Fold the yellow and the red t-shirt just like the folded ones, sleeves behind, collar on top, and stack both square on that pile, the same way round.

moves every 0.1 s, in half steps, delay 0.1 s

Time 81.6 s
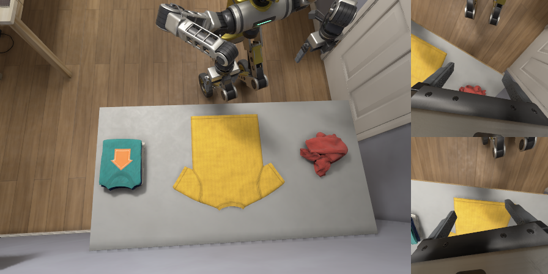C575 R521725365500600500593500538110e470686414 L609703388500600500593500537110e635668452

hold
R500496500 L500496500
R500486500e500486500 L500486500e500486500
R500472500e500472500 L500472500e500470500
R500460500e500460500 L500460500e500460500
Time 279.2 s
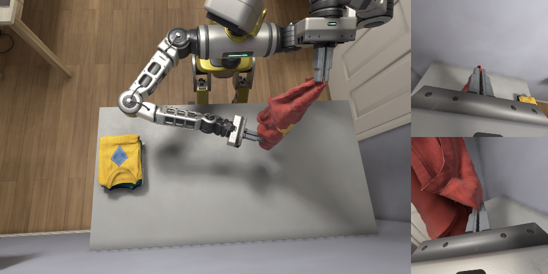C575 R559712304596504474474500404003e435700335 L568622314504547412400500496004e624636380

R457490502506498516500 L518520500504500499500
R449486501505498519500 L521524500504502499500
R443484504505496522500 L524528501504502499500
R443482504504496523500 L524528501504500499500
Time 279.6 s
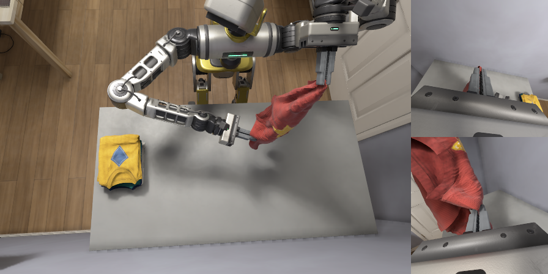C575 R549710305595517475475500403003e428687342 L572626314503550413400501497004e629639380

R446482504504496523500 L523528502506500498500
R449482504507496523500 L521530500506500498500e522514508
R450482503507496523500 L521532500504502499500
R454480505500494521500 L518530500506502498500
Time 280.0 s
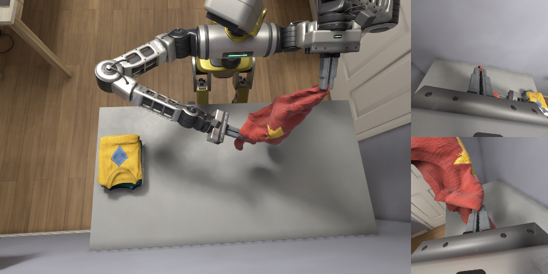C575 R538706306592534479478500402003e424674351 L577633314504553415400503497004e634642381

R456478503492492522500 L516530500505502496500
R457478502491492521500 L513532500505502496500
R459478504491492521500 L514532501505504496500
R461476504491492521500 L516532500506504495500
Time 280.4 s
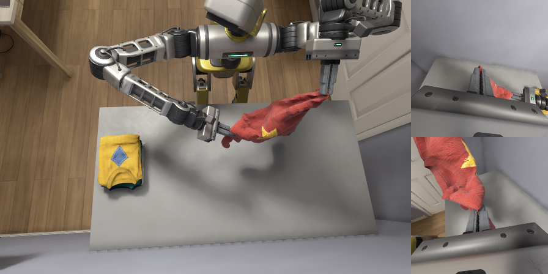C575 R528701306587547482484493402003e421670358 L580639315503555417400505499004e638645381

R463476502490492522500 L513532500506504495500
R464476504490492519500e497480521 L512532498506502495500
R464476504490492519500 L513532500505502496500
R467474504491490521500 L513532500505504496500
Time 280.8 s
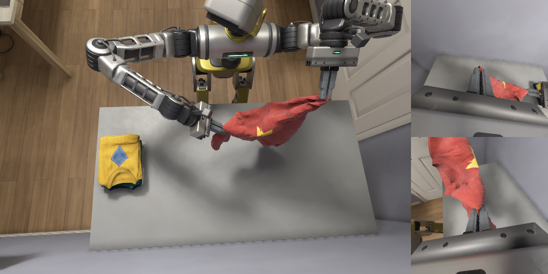C575 R520696307580558483491484402003e420666362 L583646314504559419400509502004e641649381

R469472503491490521500 L513534500505504496500
R471470503491492521500 L512536498506504495500
R474468503491492521500 L510536499505504493500
R477466504491496521500 L511536501505504493500
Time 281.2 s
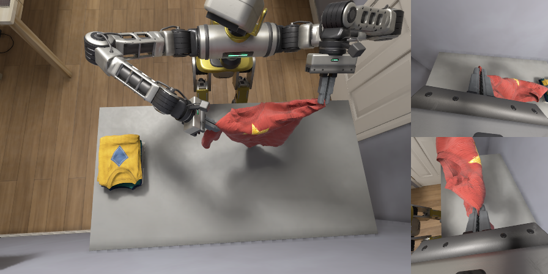C575 R513690308571568484500476403003e421662364 L586653314503561421401512505004e645652381

R480466504490500519500e506484508 L511538501506504495500e514516507
R480462504488504520500e506484508 L511540501506506495500e514516507
R479460502488506520500e509482505 L508540501508506494500
R481456503490508519500e511482504 L510542499508506494500
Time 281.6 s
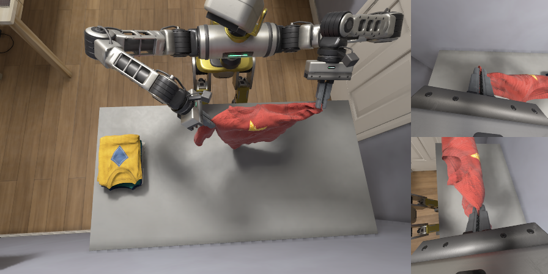C575 R509682309560577478504469405003e422659366 L588662314503564423402516510004e648656381

R483456504491508521500e513482500 L510544499508506494500
R483452504490508522500e516480500 L511544501508508494500
R485452504490508519500 L510544502506508492500
R487454503490506516500e517478501 L508542501506506492500
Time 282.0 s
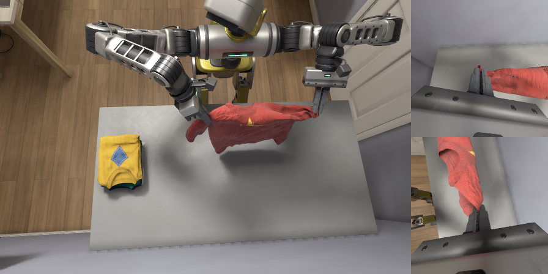C575 R505673310547583469503463407003e426654366 L590671314502568427403520516004e651660382

R490458503492506515500e517482496 L506536500506504495500
R493470504495504512500 L506528500505504496500
R495478504495502509500 L506520500503502497500
hold
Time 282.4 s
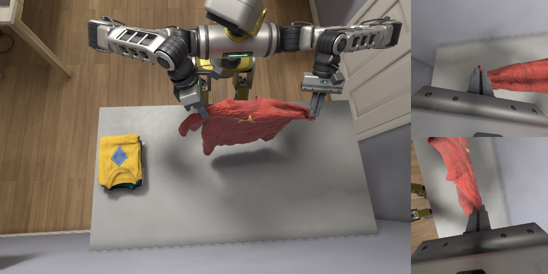C575 R503665310537585463504458409003e429651366 L591678315503571429405523520004e652663382

L500502500502500499500
R499500498
hold
hold
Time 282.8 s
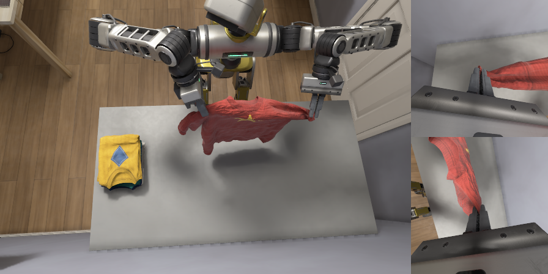C575 R503664311536585462504457410003e429650366 L591679314503571430405524520004e652663381

hold
hold
hold
hold
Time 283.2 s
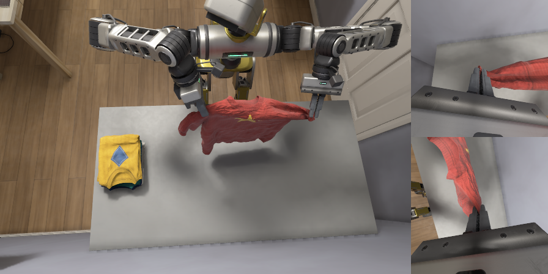C575 R503664311536585462504457410003e429650366 L591679314503571430405524520004e652663381

hold
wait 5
R498500504502500499500 L500502506501502502500
R498500510503500497500 L501502510503504503500
R497500518505500496500 L501500517507506505500
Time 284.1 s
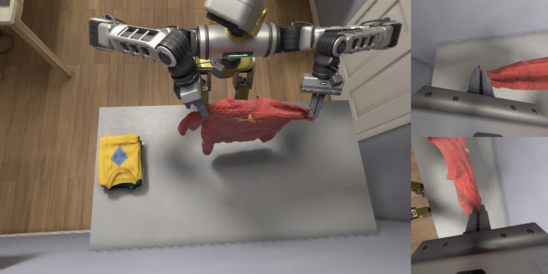C575 R503664311537585462504458409003e428651366 L591679315502572430405523521004e653664382

R498500525506498495500e486514499 L502500524509506508500
R496500529508496491500e485522494 L502502530512508511500
R495500531509498489500e483522499 L501504533513508512500
R496500532511498491500 L500502534514508514500
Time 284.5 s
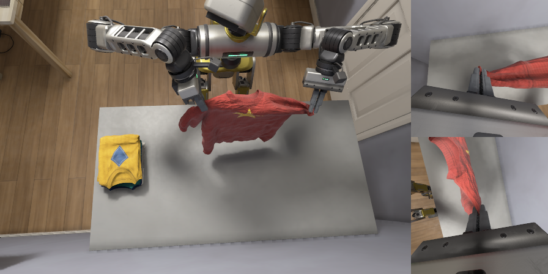C575 R502664316542585467503462407003e425655366 L592679321493576436405514527004e655667385

R497502534509496492500 L500500534513510512500
R497502534508496491500 L501502533513510512500
R497502534509496489500 L500502534513510512500
R497500534511496491500 L500502534514508514500
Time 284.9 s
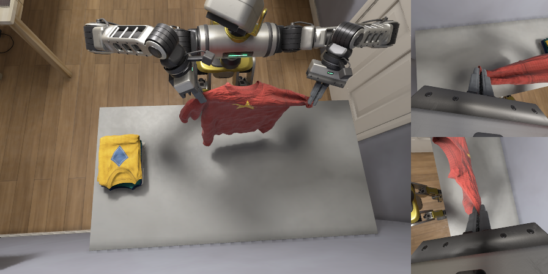C575 R501665324548584474503468405003e422658368 L592680328481581444406502534004e658671388

R497500534511498491500 L501502533514508514500
R496502532509498492500 L501502533513510512500
R496502532508496491500 L500502534513510512500
R499502533509496489500 L499502533513510512500
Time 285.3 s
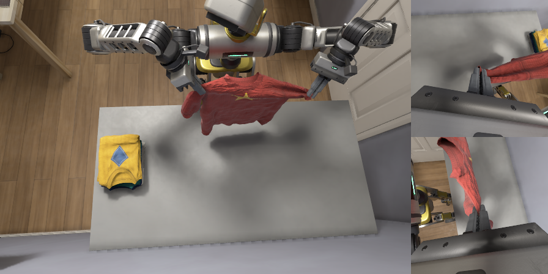C575 R501665331554582481503475403003e419662370 L592680335470583454409489540004e660675391

R499502533511498491500 L499502533513510512500
R499502533509498492500 L499502533513510512500
R497502534509498492500 L500502531513512512500
R496502532509498492500 L500502531512512511500
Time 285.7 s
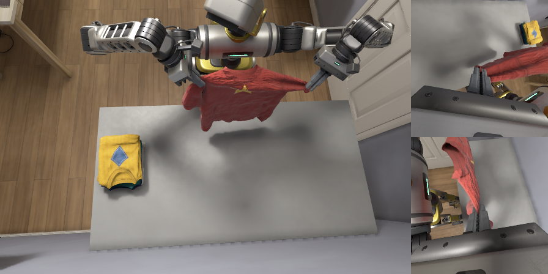C575 R501665338559579487504481402003e416665372 L591680342459584464414477545004e661679394

R497504531510500494500 L500504531510512512500
R497504531510500494500 L499504533510512512500
R497504531509498492500 L499506533513512512500
R497504531509498492500 L499506533513514512500
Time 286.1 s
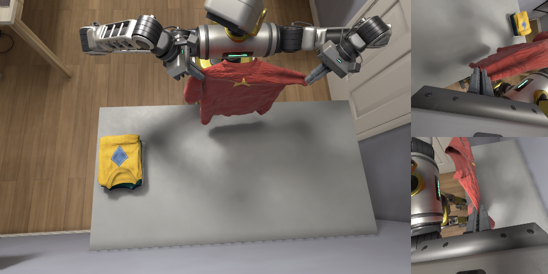C575 R500666344564577493503488401003e414669374 L591681349448582475421465550004e663683397

R497506531510500494500 L500506531510514512500
R499506533510500494500 L500508531510512512500
R499506533509498492500 L500508531512512511500
R499506527508498494500 L499506527512512511500
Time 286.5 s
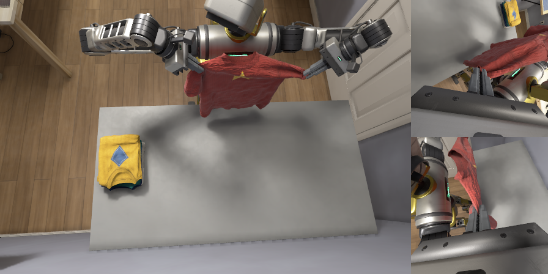C575 R500668351567574499503495400003e411673376 L591683355439578487429454553004e664688400

R498504523508500494500 L499506524511510509500
R499504517506500495500 L500506518506508508500
R497502513 L500504513504506505500
hold
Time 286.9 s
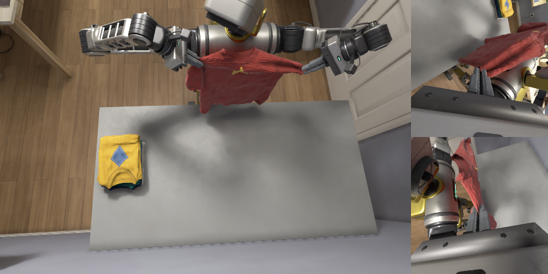C575 R500669356570571502504500400003e410676378 L590684360433574496436446555004e664691402

R500500503
R500500500503500500500 L500500500
hold
hold
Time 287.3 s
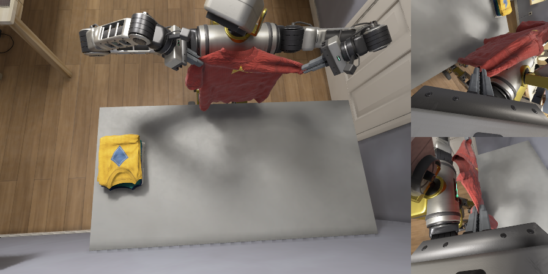C575 R500669356570571503504501400003e410675378 L590684360433574497437446555003e664691402

hold
hold
hold
hold
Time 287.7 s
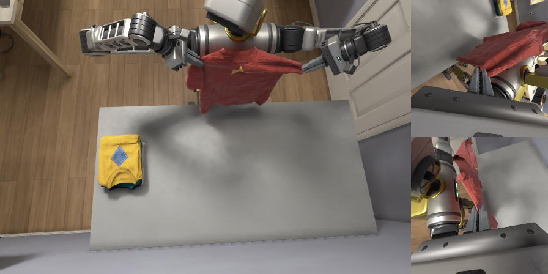C575 R500669356570571503504501400003e410675377 L590684360433574497437446555003e664691402

hold
hold
hold
hold
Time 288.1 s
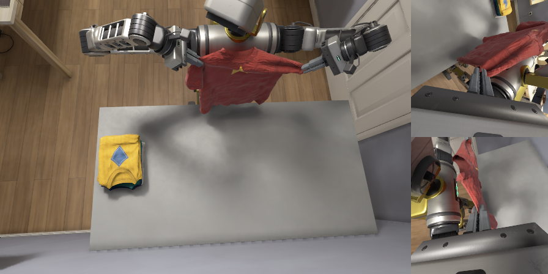C575 R500669356570571503504501400003e410675377 L590684360433574497437446555003e664691402

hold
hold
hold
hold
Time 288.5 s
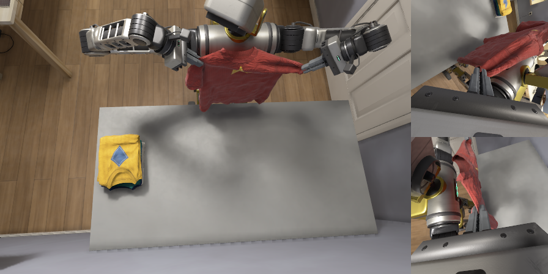C575 R500669356570571503504501400003e410675377 L590684360433574497437446555003e664691402

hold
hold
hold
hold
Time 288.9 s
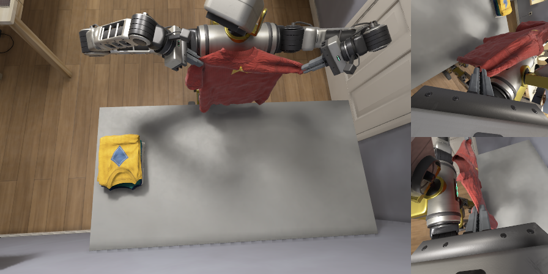C575 R500669356570571503504501400003e410675377 L590684360433574497437446555003e664691402

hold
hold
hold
R498510501 L500510500
R498520501 L500520500502500499500
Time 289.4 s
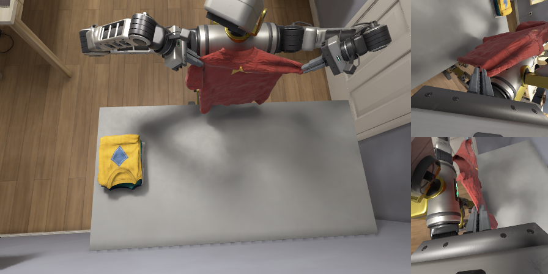C575 R500669356570571503504501400003e410676378 L590684360433574497437446555003e664691402

R499532498500498500500 L502532499
R499540493498498501500 L502540496500500497500
R498544488500500503500 L502544490502500496500
R499542483501500504500 L501542483502498496500
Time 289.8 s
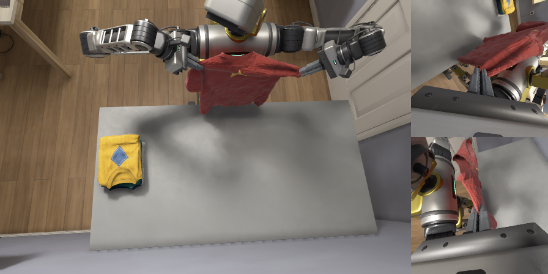C575 R500676355570572504505500400003e408680379 L590691360434575497436446555003e664694405

R500536469500500506500 L501536470502498493500
R501530455500500506500 L504530458501498492500
R502526446500500506500 L504528449504496492500
R502526443500500506500 L503528448504496492500
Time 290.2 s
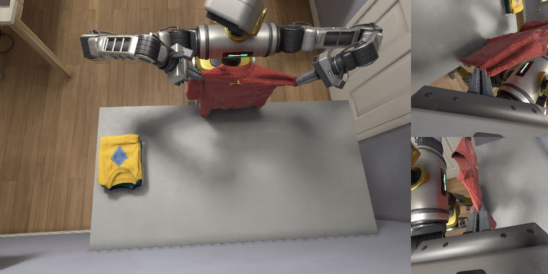C575 R500684348567574504505501400003e409680375 L591699353438578497433448553003e664692401

R502528446498500507500 L502530449501496492500
R502530449497500505500e508488485 L501530452499494490500e496480477
R501532452495500507500 L504530455499492490500
R501532452495502507500 L504530455499492490500
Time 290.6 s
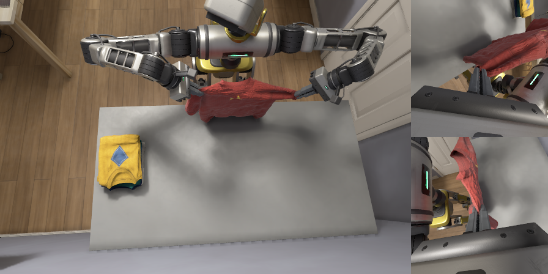C575 R501690337564577503505500400003e411678371 L591705342443582496427452549003e663688396

R501532452497502505500 L503534453501494489500
R501532452497500505500 L503534453501494489500
R500532453495500507500 L504534455499494490500
R503534453495500507500 L505532456499492490500
